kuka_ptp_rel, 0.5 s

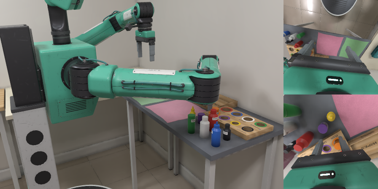R joints 87 41 -88 90 -93 89 -108, 648 -234 80, 1 0 -100, 39 92 0, 54. L joints 112 13 -80 104 -65 99 -84, 421 -48 317, 0 0 -100, 0 100 0, 110. Torso joints 532. Base. Camera -132 -1101 546, 42 85 -33, 89 -46 -5

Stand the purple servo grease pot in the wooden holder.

R: PTP_REL {A1 0.21, A2 3.85, A3 -1.41, A4 7.40, A5 0.09, A6 -0.75, A7 19.38}
L: PTP_REL {A1 0.05, A2 0.01, A3 0.05, A4 -0.17, A5 0.08, A6 0.11, A7 -0.12}
SET_torso({t1 -1.3})
